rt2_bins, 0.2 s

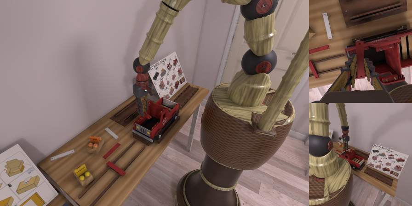R 531 88 176, 0 0 -100, -46 -89 1, 21. Base. Camera 239 781 799, 25 -76 -60, -95 -32 1

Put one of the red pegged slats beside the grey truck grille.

0 118 143 117 127 127 154 225 128 128 128
